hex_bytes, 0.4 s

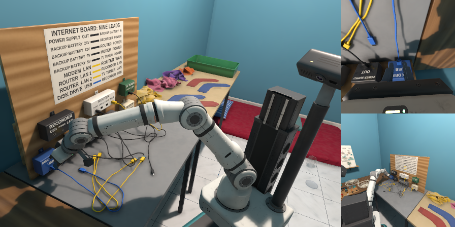R -364 614 678, -50 84 22, -40 0 -92, 25. Base. Camera 1457, 5 47 88, 100 -10 0

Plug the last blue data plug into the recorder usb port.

9B45525CD7AF8117A2C63800800800
